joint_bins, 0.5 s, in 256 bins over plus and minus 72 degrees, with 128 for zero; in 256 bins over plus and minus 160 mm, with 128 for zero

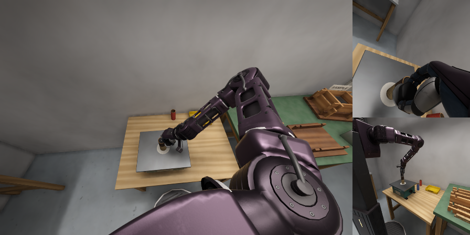R joints 86 45 -139 120 1 -35 91, 389 -111 332, 0 1 -100, 76 65 0, 35, tips 13 15 105, 18 63 105, 3 62 106, -10 55 102, -23 56 92. Torso joints 919. Base. Head -25 53. Camera 119 -33 932, 54 -25 -80, -42 -91 0

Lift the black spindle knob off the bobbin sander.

80 140 156 123 107 110 131 62 128 131 126 128 126 127 128 128 128 128 128 128 128 128 128 127 128 128 128 128 128
